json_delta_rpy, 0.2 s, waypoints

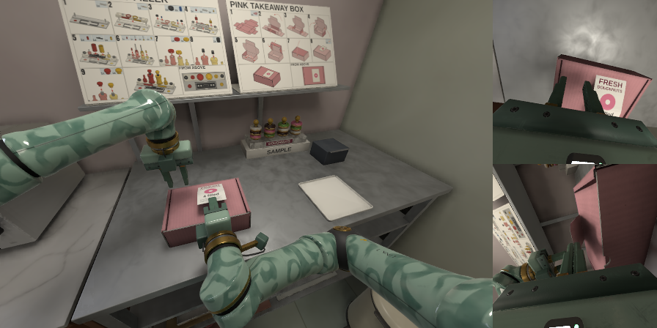R 501 -36 114, 99 0 -13, -13 2 -99, 0. L 601 48 127, 8 -1 -100, -5 -100 0, 32. Base. Head -18 35. Camera 197 -28 443, 78 -25 -57, -31 -95 0

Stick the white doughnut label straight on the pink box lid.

{"right": {"position": {"x": 0.2, "y": -0.6, "z": -24.9}, "rotation": {"roll": 0.0, "pitch": 0.1, "yaw": -0.2}}, "left": {"position": {"x": -1.3, "y": -76.6, "z": -13.3}, "rotation": {"roll": -0.1, "pitch": -0.2, "yaw": 0.0}}, "base": {"forward": 0.0, "left": 0.2, "turn_left": 0.1}}
